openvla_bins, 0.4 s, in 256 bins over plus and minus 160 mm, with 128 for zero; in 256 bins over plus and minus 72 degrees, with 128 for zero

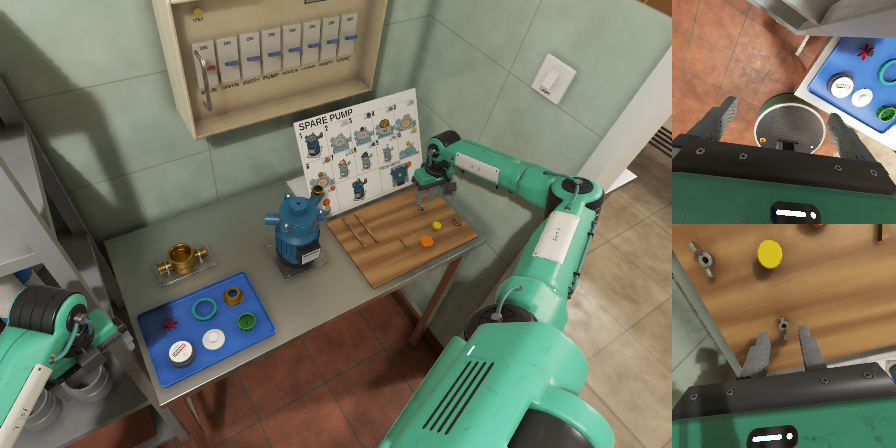R 270 -78 1313, -10 63 77, -90 27 -34, 35. L -424 256 765, -9 63 77, 62 -57 54, 110. Base. Camera 996, 9 -63 -77

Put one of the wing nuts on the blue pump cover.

128 129 130 128 128 128 81 128 128 128 128 128 128 255 128 128 128
